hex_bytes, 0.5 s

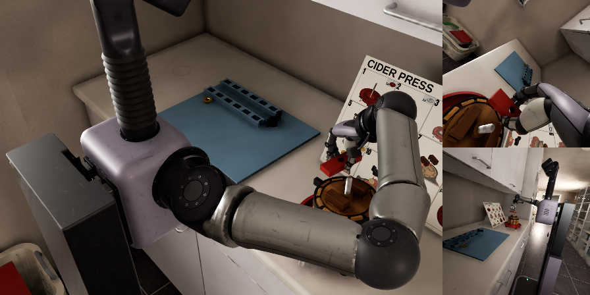R 206 661 759, 0 100 2, -50 -2 86, 26, tips 13 20 104, 20 58 105, 5 58 105, -9 36 47. Base. Camera 868, -4 63 78, 100 7 0

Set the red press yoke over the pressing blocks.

84A6DF81780180B6C9DCC800800800800800800800800800800800800800800800
